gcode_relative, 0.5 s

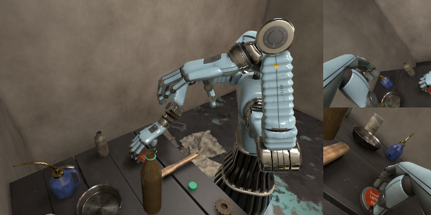R 544 286 19, 0 0 -100, 68 73 0, 80, tips 16 42 127, 25 138 127, 6 138 127, -11 139 122, -28 142 106. L 364 432 438, 0 0 -100, -100 0 0, 108, tips 16 -23 126, 25 -155 127, 7 -155 127, -11 -156 122, -28 -156 103. Camera 322 907 730, 20 -80 -56, -97 -24 1

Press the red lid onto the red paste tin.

T1 G91 G1 X-50.9 Y-62.2 Z0.2 A0.1 B-0.3 C7.4 S80.7
